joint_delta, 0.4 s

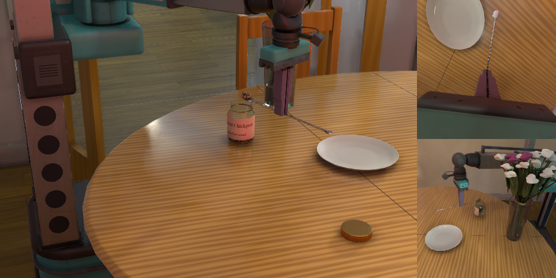R joints 66 94 255 0 -95 0, 361 -700 126, -1 2 -100, -91 -41 0, 3. Torso joints 573. Camera -240 -1959 686, 28 86 -42, 95 -31 -1

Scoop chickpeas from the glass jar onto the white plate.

R507501533503493591498
